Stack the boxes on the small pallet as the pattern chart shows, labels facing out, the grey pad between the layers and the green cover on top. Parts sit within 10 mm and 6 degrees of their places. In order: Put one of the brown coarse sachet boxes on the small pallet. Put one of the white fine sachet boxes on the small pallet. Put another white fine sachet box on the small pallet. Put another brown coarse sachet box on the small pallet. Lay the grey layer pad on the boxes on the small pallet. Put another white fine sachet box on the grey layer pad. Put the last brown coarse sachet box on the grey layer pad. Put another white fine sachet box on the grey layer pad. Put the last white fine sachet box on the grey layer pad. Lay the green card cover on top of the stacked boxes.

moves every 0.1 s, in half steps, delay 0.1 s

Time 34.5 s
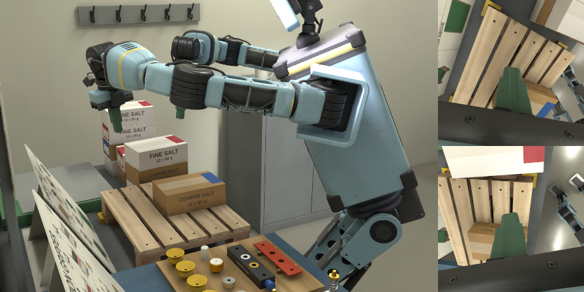C518 R467599635490599491575514565000e506556705 L424599597510599510575486565000e485556544

B545470432
L502498500 B542472435
B538475442
B530480454
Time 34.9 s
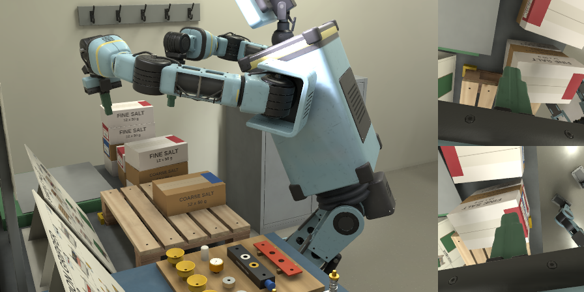C518 R456600676488599493586514549000e509556736 L407599648512599507586486549000e456556583

B521487469
B510494485
hold
hold
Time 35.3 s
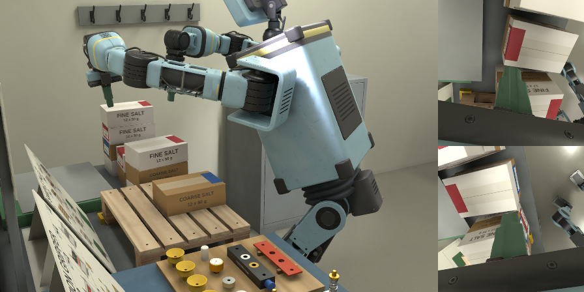C518 R455600692488599493590514542000e513557752 L404599668512599506590486542000e444556605

hold
hold
hold
hold
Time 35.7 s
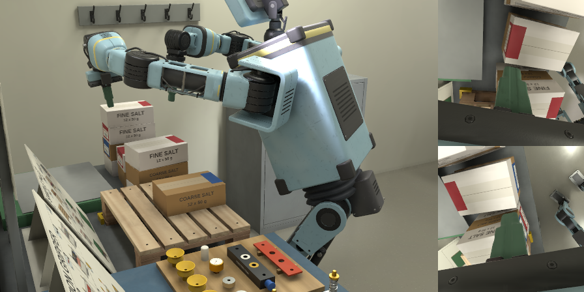C518 R455600692488599494590514542000e513556751 L404599668512599506590486542000e444556604

hold
hold
hold
R500520500 L498522500
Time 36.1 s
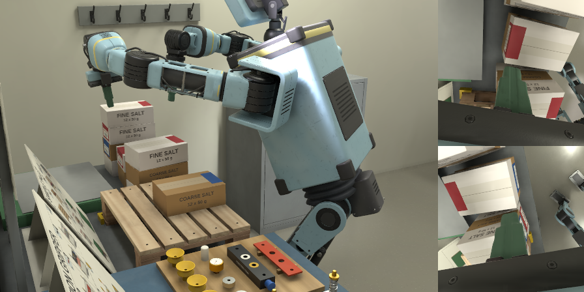C518 R455599692488599494590514542000e513556751 L404599668512599506590486542000e444556604

R500544500 L498546498
R500572500 L496572496
R500590500 L496588498500498500500
R500600500e501548506 L496600498
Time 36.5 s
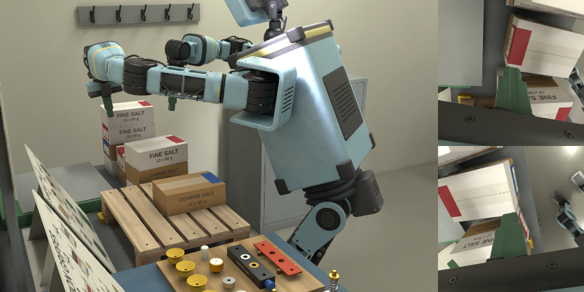C518 R455611692488599494590514542000e513561752 L403611667512599506590486542000e443560603

R500594500 L496596498
R502574500500498502500 L496576496
R502552500 L498552498e500520500
R500526500 L500524500500500500500
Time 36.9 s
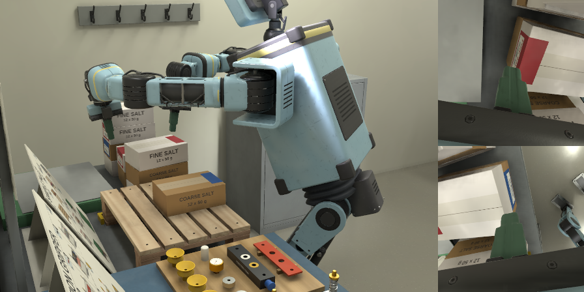C518 R455629692487599494589514543000e513572753 L403629667512599506589486543000e443571603

L500506500
hold
hold
R500522498 L502524500
R498544498502500498500 L506546499500498500500
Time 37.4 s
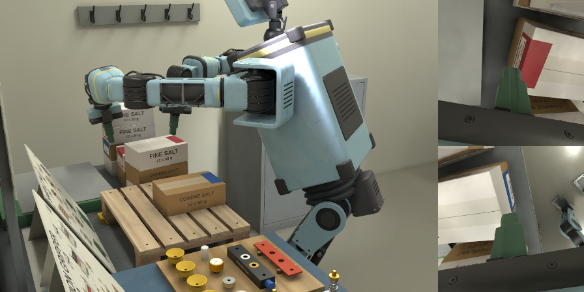C518 R455631692487599494589514543000e513573753 L402631667512599506589486542000e443571603

R496556496 L510556503
R489550495 L511550505
R485532494 L515532506
R481512490e490500483 L521512510
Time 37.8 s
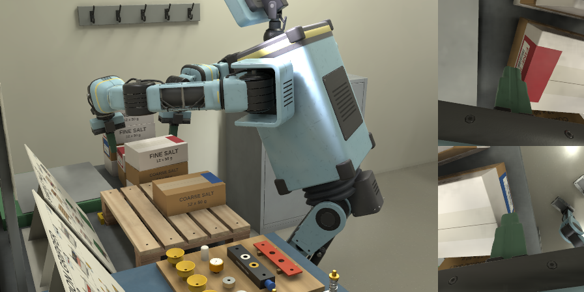C518 R454642691488599494589513543000e512579751 L404642667512599506589486543000e443577603

R479500490 L521500510
R481498490 L519500508
R483498492
hold
